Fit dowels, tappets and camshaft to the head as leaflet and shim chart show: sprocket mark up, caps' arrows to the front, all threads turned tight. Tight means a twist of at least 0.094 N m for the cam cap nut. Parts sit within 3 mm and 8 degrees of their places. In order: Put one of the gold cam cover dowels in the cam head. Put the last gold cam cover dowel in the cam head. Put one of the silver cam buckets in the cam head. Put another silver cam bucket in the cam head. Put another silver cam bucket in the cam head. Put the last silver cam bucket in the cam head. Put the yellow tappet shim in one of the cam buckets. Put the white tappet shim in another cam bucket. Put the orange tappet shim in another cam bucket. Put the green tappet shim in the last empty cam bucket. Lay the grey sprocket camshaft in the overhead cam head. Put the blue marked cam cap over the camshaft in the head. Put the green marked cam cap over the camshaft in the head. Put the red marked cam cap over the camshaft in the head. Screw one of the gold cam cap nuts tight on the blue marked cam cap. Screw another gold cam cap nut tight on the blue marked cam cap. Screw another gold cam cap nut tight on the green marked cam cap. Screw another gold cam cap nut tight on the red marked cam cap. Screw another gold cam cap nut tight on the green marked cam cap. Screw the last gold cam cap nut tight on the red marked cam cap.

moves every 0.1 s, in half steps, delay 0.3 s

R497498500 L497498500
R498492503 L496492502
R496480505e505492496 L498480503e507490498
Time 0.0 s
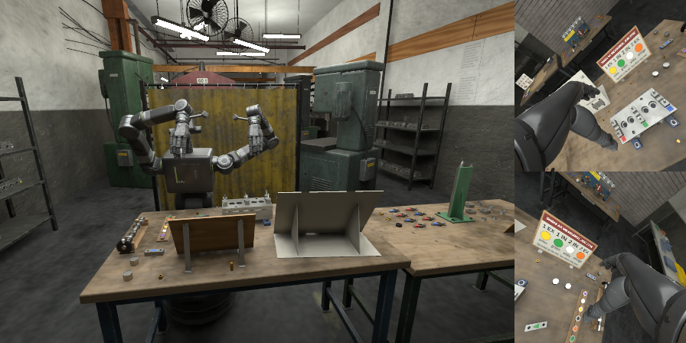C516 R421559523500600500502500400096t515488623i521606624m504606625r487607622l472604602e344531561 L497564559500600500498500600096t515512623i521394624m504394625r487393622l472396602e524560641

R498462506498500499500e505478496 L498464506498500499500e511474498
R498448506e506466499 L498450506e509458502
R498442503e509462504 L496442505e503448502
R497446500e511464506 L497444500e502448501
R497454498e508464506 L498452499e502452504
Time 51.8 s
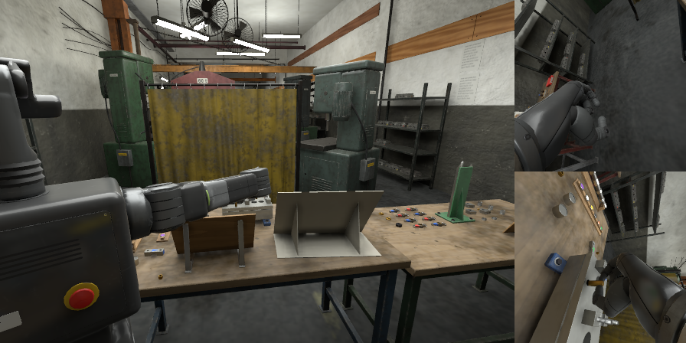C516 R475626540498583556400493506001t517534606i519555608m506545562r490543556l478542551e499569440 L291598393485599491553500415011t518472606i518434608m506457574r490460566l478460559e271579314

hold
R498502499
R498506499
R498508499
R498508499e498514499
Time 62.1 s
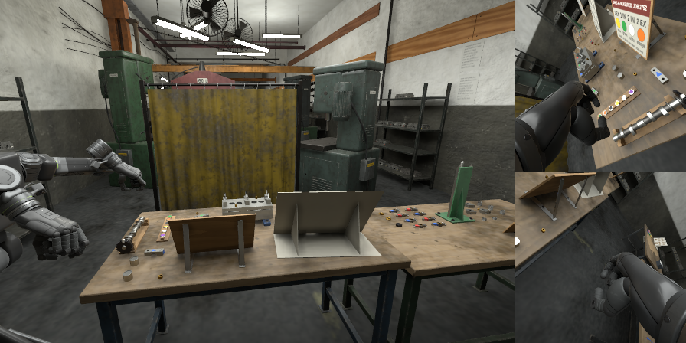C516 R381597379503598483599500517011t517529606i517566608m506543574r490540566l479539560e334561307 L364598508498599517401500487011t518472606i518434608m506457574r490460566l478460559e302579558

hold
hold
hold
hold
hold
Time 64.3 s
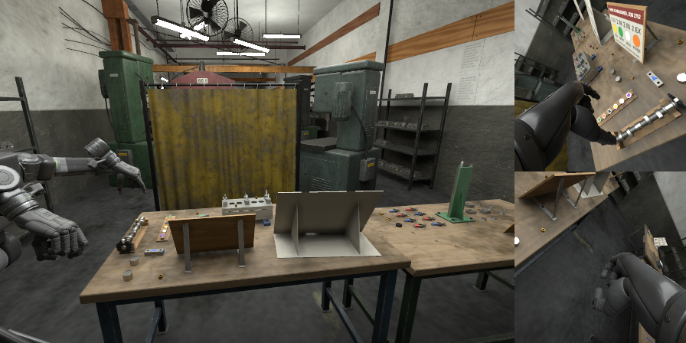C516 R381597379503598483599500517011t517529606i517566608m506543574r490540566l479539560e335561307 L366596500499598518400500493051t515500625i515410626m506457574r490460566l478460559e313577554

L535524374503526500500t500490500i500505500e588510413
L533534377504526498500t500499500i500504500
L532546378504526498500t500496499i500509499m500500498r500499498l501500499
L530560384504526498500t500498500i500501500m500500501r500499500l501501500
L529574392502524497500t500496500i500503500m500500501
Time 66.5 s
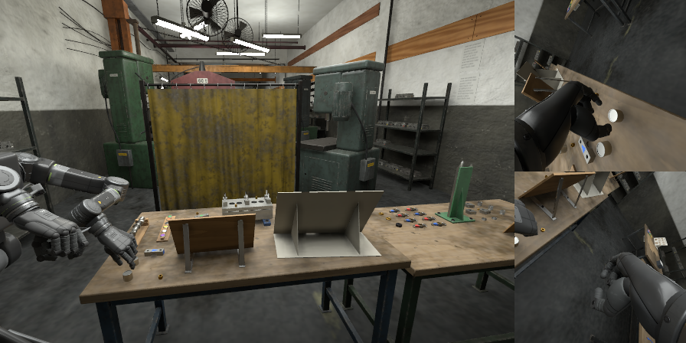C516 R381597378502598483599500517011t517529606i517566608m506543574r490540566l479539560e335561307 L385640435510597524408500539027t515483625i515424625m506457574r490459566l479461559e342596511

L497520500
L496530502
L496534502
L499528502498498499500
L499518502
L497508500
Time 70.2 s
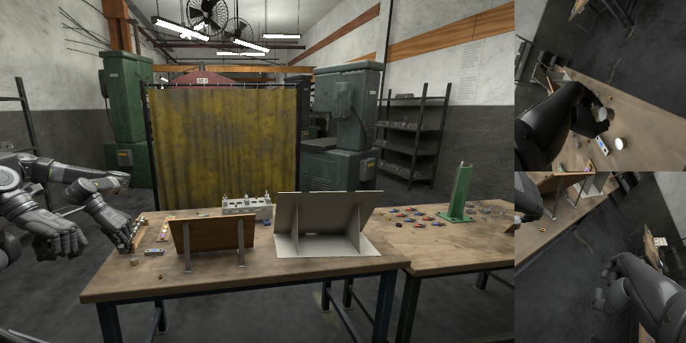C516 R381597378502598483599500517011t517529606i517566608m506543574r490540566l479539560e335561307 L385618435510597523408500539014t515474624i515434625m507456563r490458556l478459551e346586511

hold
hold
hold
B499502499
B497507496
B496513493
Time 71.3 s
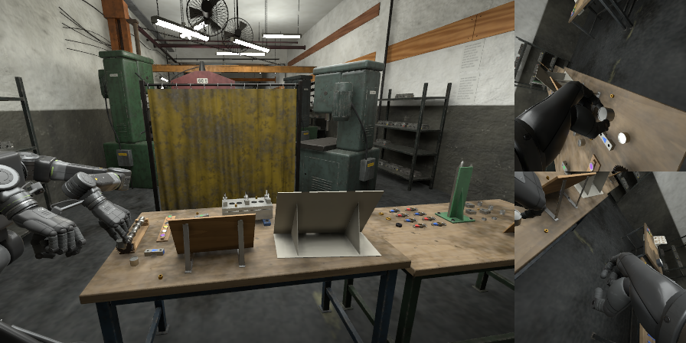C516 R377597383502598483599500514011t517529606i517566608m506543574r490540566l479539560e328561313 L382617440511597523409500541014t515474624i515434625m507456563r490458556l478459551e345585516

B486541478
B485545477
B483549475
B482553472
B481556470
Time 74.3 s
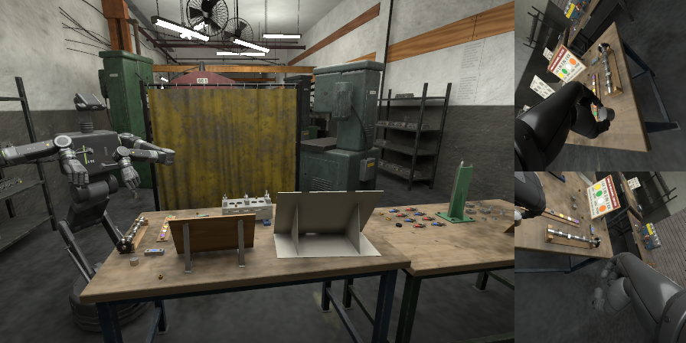C516 R299597519491598485586500448011t517529606i517566608m506543574r490540566l479539560e217561496 L339617560523597511455500589014t516474624i515434625m507455563r490458556l478458551e359585642

B493521489
B494516491
B496511494
B498507497
hold
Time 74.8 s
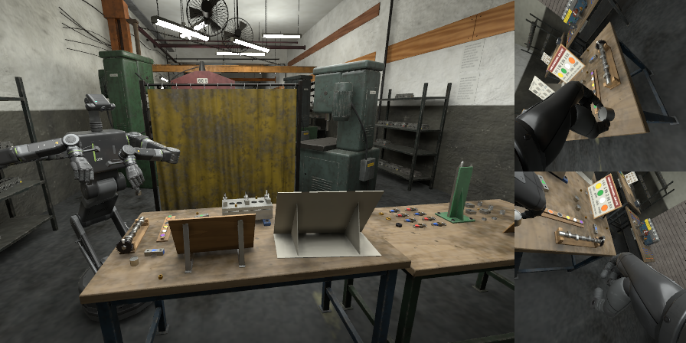C516 R297597530490598486583500444011t517529606i517566608m506543574r490540566l479539560e214561509 L339617569523597510460500591014t516474624i515434625m507455563r490458556l478458551e363585649

B501504498
B502509495
B504514492
B505519490
B506525488
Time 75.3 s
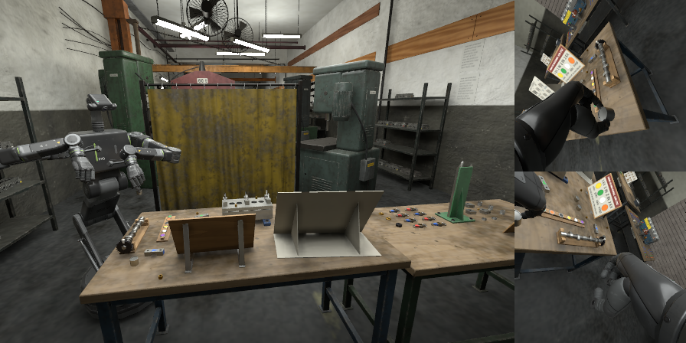C516 R297597532490599486582500443011t517529606i517566608m506543574r490540566l479539560e214561514 L340617570524597510461500592014t516474624i515434625m507455563r490458556l478458551e365585652

B507529486
B509533483
B510538480
B511543478
B513546476
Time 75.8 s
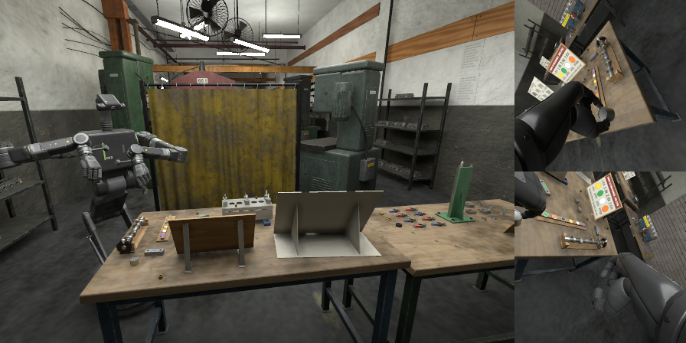C516 R304597540489598486579500439011t517529606i517566608m506543574r490540566l479539560e220561525 L348617576524597509466500594014t516474624i515434625m507455563r490458556l478458551e377585656

B514550474
B514553473
B515557471
B517560469
B518562468
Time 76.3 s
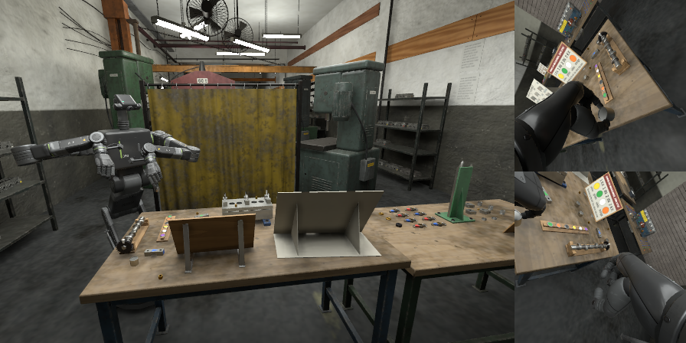C516 R316597552488598488573500432011t517529606i517566608m506543574r490540566l479539560e231561545 L363617583525597506475500597014t516474624i515434625m507455563r490458556l478458551e400585660

B518564467
B519567465
B519569464
B520570464
B520570464
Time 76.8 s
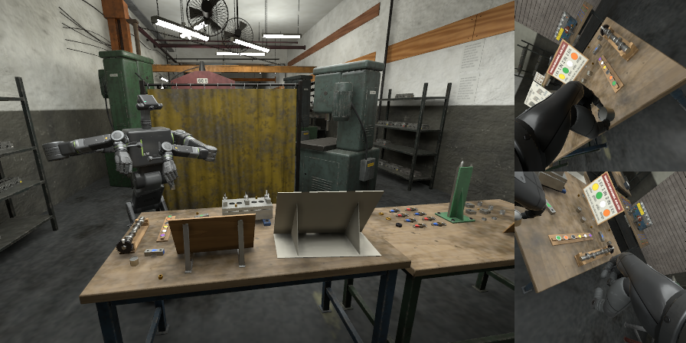C516 R333597566487598489564500423011t517529606i517566608m506543574r490540566l479539560e248561570 L384617591525597503487500599014t516474624i515434625m507455563r490458556l478458551e430585663

B520571464
Lt500489498r500499500 B520571463
B520570463
B520571463
B520570464
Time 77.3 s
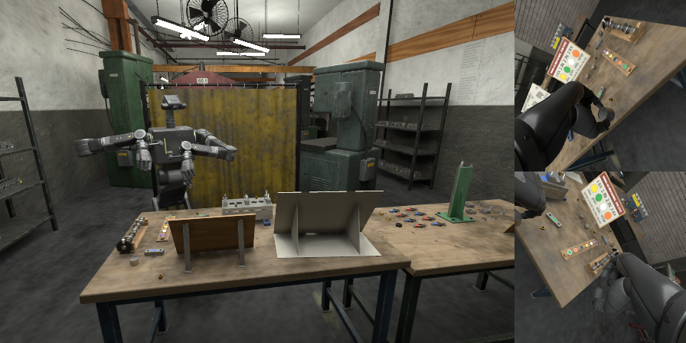C516 R354597579485598491553500415011t517529606i517566608m506543574r490540566l479539560e270561595 L408617597525597500501500600014t516474624i515434625m507455563r490457556l478458551e463585661

B519569464
B519568465
B518566466
B518563468
B517560469
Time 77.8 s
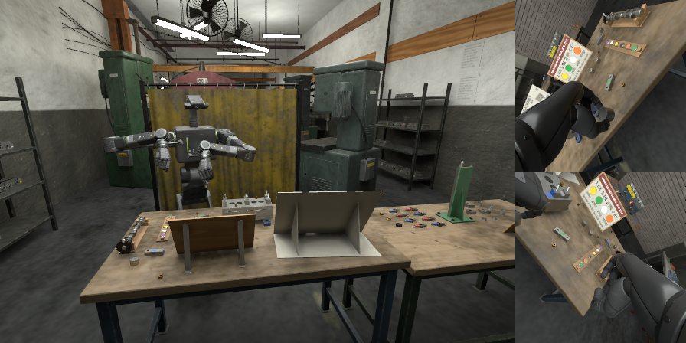C516 R377597589484598493541500409011t517529606i517566608m506543574r490540566l479539560e296561616 L433617599525597496514500599014t515474624i515434625m507455563r490457556l478458551e496585655

B516557470
B515555471
B514551474
B513548476
B511544478
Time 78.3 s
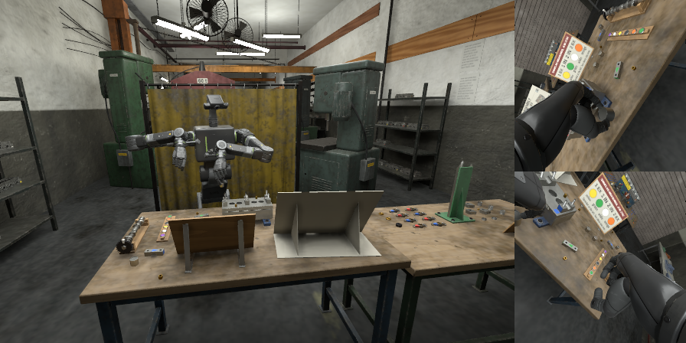C516 R397597594483598495530500404011t517529606i517566608m506543574r490540566l479539560e320561631 L454617598525597493526500597014t515474624i515434625m507455563r490457556l478458551e523585646

B510539480
B509535482
B508530484
B507525487
B506521489
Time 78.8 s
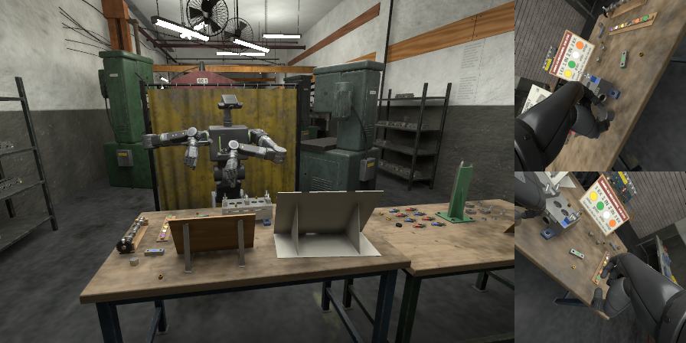C516 R411597597483598497522500403011t517529606i517566608m506543574r490540566l479539560e335561639 L468617596524597491533500594014t515474624i515434625m507455563r490457556l478458551e539585640

B504516492
B502511495
B501505497
B501499501
B503490510
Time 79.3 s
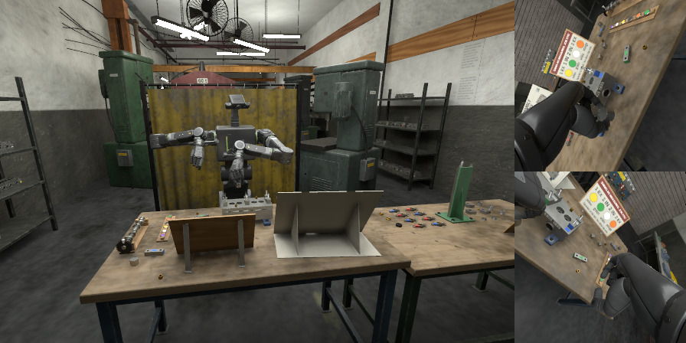C516 R419597598483598497518501402011t517529606i517566608m506543574r490540566l479539560e346561644 L476617595523597490537500593014t515474624i515434625m507455563r490457556l478458551e550585634

B506478522
B509467533
B511459541
B514452549
B516447554
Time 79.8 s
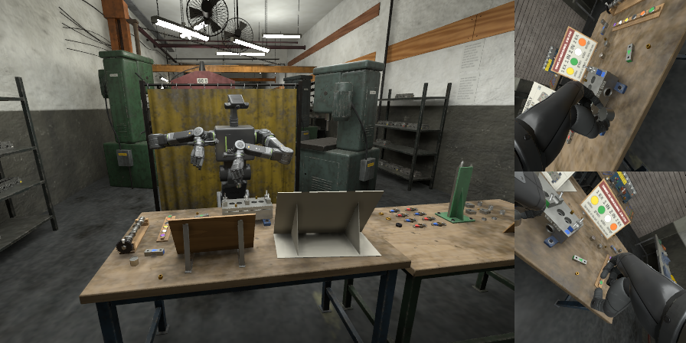C516 R418597594483598496522500403011t517529606i517566608m506543574r490540566l479539560e344561638 L475617593524597491533501594014t515474624i515434625m507455563r490457556l478458551e548585635

B517444558
B517444558
B516446556
B515450551
B513456545
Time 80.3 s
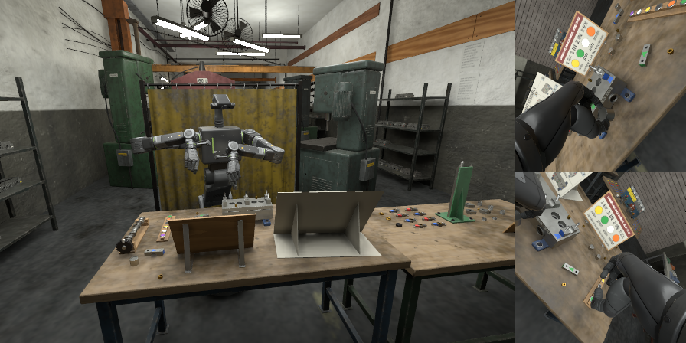C516 R414597570484599493543500410011t517529606i517566608m506543574r490540566l479539560e333561596 L470617582525597497512500599014t515474624i515434625m507455563r490457556l478458551e533585640

B510465536
B507474527
B504485515
hold
hold
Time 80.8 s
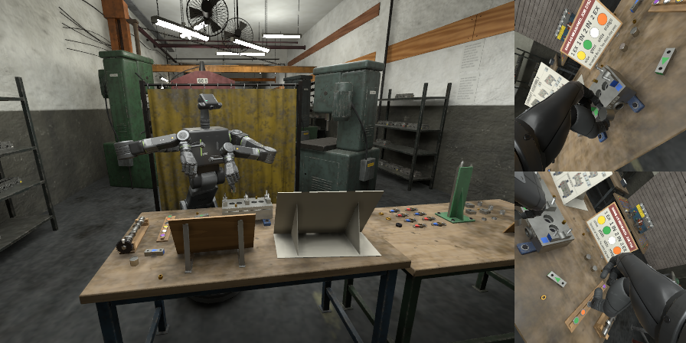C516 R416597554485599491556501417011t517529606i517566608m506543574r490540566l479539560e332561569 L469617574526597501497500600014t515474624i515434625m507455563r490457556l478458551e523585641

Lt502489497
hold
hold
hold
hold
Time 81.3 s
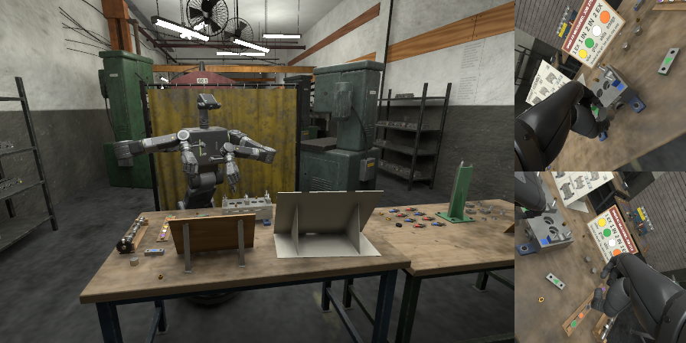C516 R417597553485598490557500418011t517529606i517566608m506543574r490540566l479539560e332561564 L470617574525597501495500600014t516474624i515434625m507455563r490457556l478458551e521585641

hold
R492492501500502500500 L503482502
R476488495500506500500 L510466497
R449486484500512500500 L532446484500502500500
R425490476500516500500 L562436471500506500500
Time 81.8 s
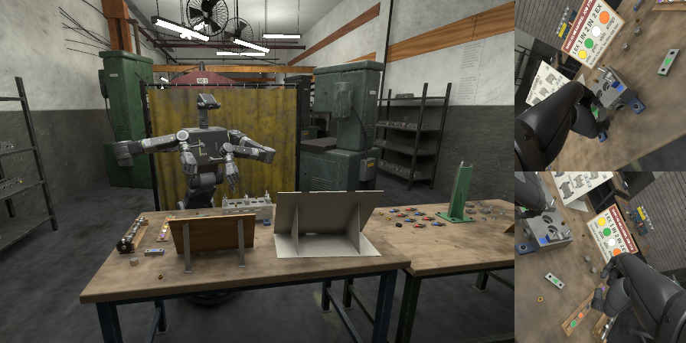C516 R416597553485598491557501418011t517529606i517566608m506543574r490540566l479539560e331561565 L469616574525597501495500600014t516474624i515434625m507455563r490457556l478458551e521584641

R413494472498520499500 L594446455500508500500
R416500475497520500500 L615470444500508500500
R439506481499514502500 L624504438500508500500
R463508489499508502500 L619532442498508499500e518506523
R484504495500504500500 L592562454498506499500e510520520
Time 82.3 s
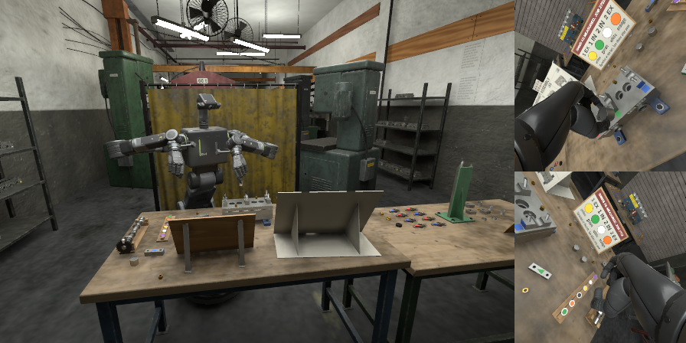C516 R398596546485599492545500410011t517529606i517566608m506543574r490540566l479539560e316561575 L487605564526597501500499600014t516474624i515434625m507455563r490457556l478458551e527578645

L563578470497504500500e504530515
L532570487
L511548498498502499500
L500524503
hold
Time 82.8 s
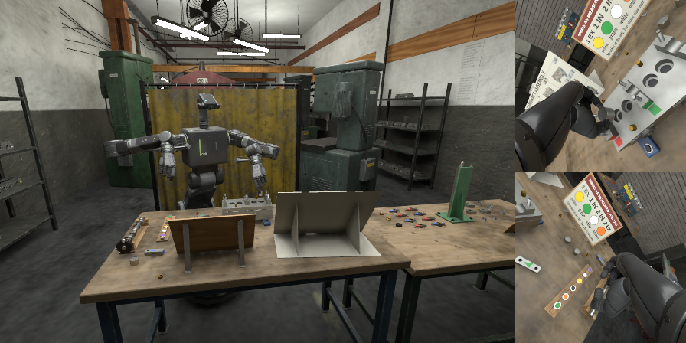C516 R393597544484599493541500409011t517529606i517566608m506543574r490540566l479539560e312562579 L508619553525597499505500600014t516474624i515434625m507455563r490457556l478458551e529582649

L499498502
hold
hold
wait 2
R502496504
hold
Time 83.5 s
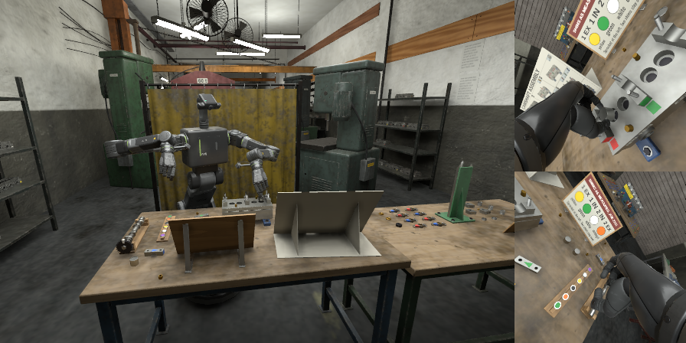C516 R393597545484598493541500409011t517529606i517566608m506543574r490540566l479539560e312562579 L508622553526597499505500600014t516474624i515434625m507455563r490457556l478458551e529584649

R502498504
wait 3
L500500503t500489498
L502504504
L502506504
L502506504
L500504503
L500504503
L500502503
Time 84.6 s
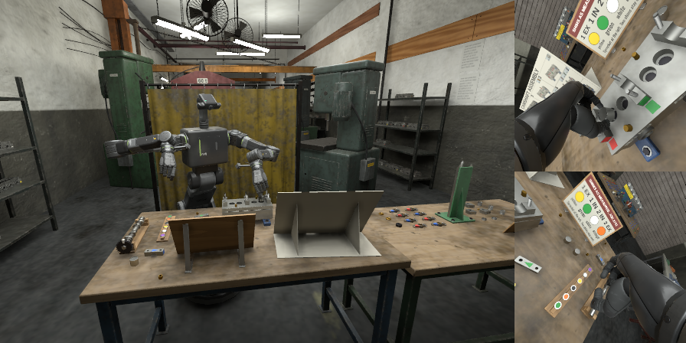C516 R393597545484598493541500409011t517529606i517566608m506543574r490540566l479539560e312562579 L508623553526597499505500600014t515474624i515434625m507455563r490457556l478458551e529585650

L500502503
L500504503
L500508503
L500510503
L500510503
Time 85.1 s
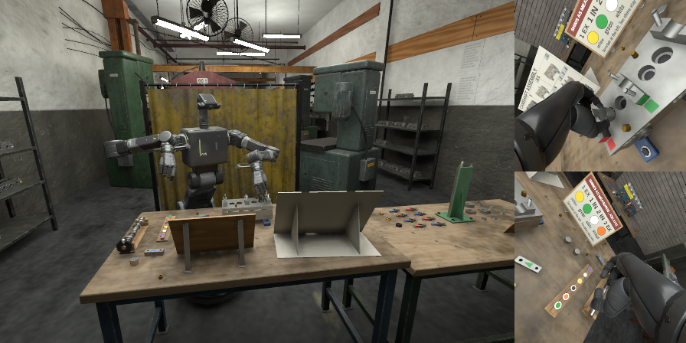C516 R393597545484598493541500409011t517529606i517566608m506543574r490540566l479539560e312562579 L508624553526597499505500600014t515474624i515434625m507455563r490457556l478458551e529585650

L500506503
L500504503
L500502503
hold
hold
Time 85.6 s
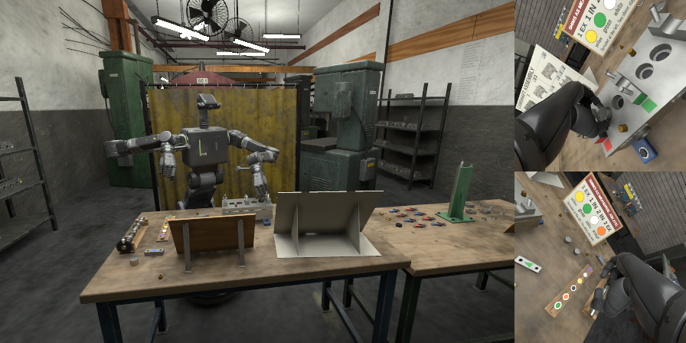C516 R393597545484598493541500409011t517529606i517566608m506543574r490540566l479539560e312562579 L508627553526597499505500600014t515474624i515434625m507455563r490457556l478458551e528587650

hold
Rt501496505i499504507
Rt500485515i497517516
Rt502472517i498531515
Rt497466510i499529507
Rt498475502i501517501
Rt497488499i500509499
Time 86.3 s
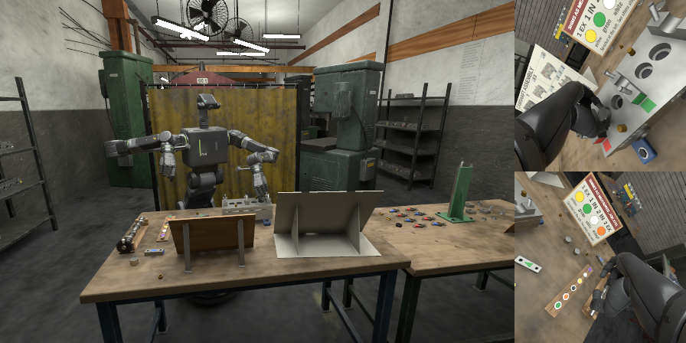C516 R393597545484598493541500409028t518519617i515579621m506543574r490540566l479539560e312562579 L508627553526597499505500600014t515474624i515434625m507455563r490457556l478458551e528587650

Rt499496499i500504499
hold
hold
hold
R510490497t500508501i500497501 Lt501492498i501508498
R523486490499498502500t500514502i500491502 Lt500498500i500502500
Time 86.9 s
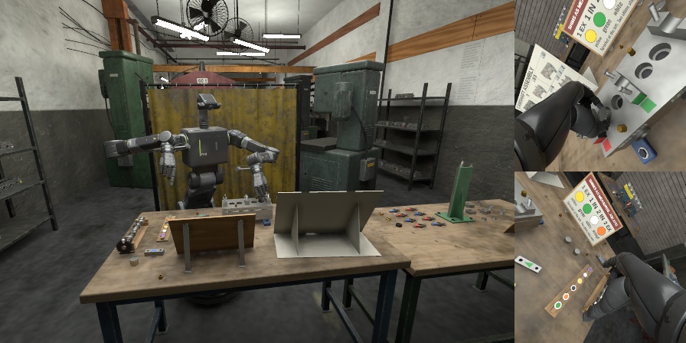C516 R393597545484598493541500409071t515488623i515606624m506543574r490540566l479539560e312562579 L508627553526597499505500600014t515474624i515434625m507455563r490457556l478458551e528587650

R547490471498494503500t500516501i500489501 L502496504t500501500i500499500
R569500452498490503500t500513500i500488500 L502494504t500501500i500499500
R588514436499488504500t500511500i500489500e576500442 L502484501t500502500i500499500
R597528428496486505500t500512500i500488500 L502470501t500503500i500498500
R601540426496486505500t500507500i500487500 L503442510499498502500t500506500i500494500m500501502r500501502l500501501
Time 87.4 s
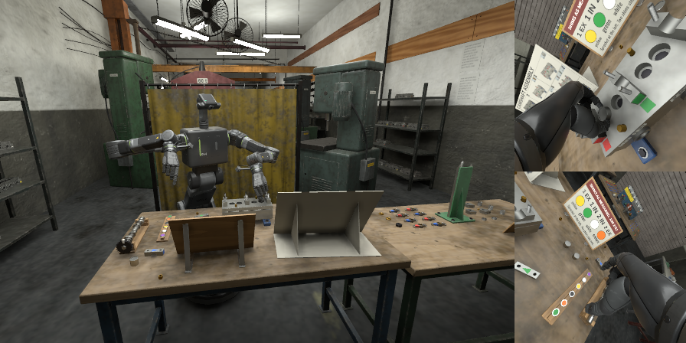C516 R399596540483598492544500410050t515503625i515594625m506543574r490540566l479539560e317562575 L508627554526597499505500600016t515475625i515432626m507455563r490457556l478458551e528587650

R599552429496486505500t500504500i500495500 L505420524499496502500m500502506r500502503l500502503
R591564433495488504500t500502500i500496500 L513408550499488502500m500502507r500503504l501502506
R584578438496488502500t500503500i500497500l500500499e579528475 L519410574500482503500m500501507r500501505l500501504
R573594447496490502500t500499500i500498500l501500500e572532481 L525422596502476504500m500500505l500500502
R561604456494492501500t500502500i500497500 L528436609502474504500r500500504l500500502e541470566
